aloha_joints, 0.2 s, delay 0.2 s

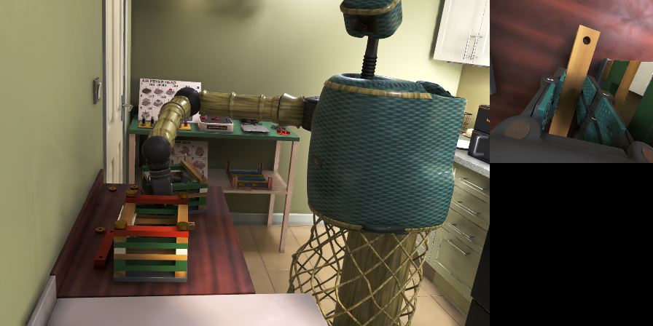R joints 89 38 81 105 98 79 -100, 680 -62 41, -15 10 -98, 24 97 6, 27. Torso joints 668. Base. Camera 990 1165 626, -40 -87 -29, -92 39 9
[1.556, 0.659, 1.418, 1.840, 1.702, 1.383, -1.748, 0.25, 0.668, 0.000, 0.000, 0.000]

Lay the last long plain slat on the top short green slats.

[1.634, 0.720, 1.442, 1.881, 1.760, 1.399, -1.531, 0.00, 0.668, 0.000, 0.000, 0.000]
